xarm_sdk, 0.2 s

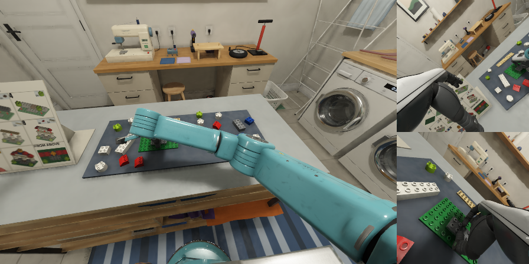R 529 109 888, 0 -1 -100, 100 3 0, 8, tips 18 31 107, 18 62 108, 6 45 63. L 383 407 1234, 0 0 -100, -100 0 0, 96, tips 15 12 123, 21 -106 124, 4 -106 125. Base. Head -7 47. Camera 165 -9 1317, 68 -8 -73, -12 -99 0
right.set_servo_cartesian([528.7, 109.0, 887.8, 179.9, 0.5, 91.4])
right.set_gripper_position(68)
right.move_thumb(17.8, 30.6, 107.0)
right.move_index(18.4, 62.0, 108.1)
right.move_middle(6.3, 44.7, 62.7)
left.set_servo_cartesian([383.4, 406.6, 1233.6, 180.0, 0.0, -90.0])
left.set_gripper_position(850)
left.move_thumb(15.1, 12.0, 123.1)
left.move_index(21.2, -105.6, 124.2)
left.move_middle(4.1, -106.2, 125.3)
base.move(0.0, 0.0, 0.0)
head.move(-6.9, 47.1)

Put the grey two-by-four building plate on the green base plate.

right.set_servo_cartesian([527.2, 113.4, 884.8, 179.9, 0.0, 90.9])
right.set_gripper_position(0)
right.move_thumb(17.8, 37.6, 104.0)
right.move_index(19.4, 56.0, 105.1)
right.move_middle(6.3, 44.4, 63.5)
left.set_servo_cartesian([383.5, 406.2, 1233.6, 180.0, 0.0, -90.0])
head.move(-6.7, 47.1)
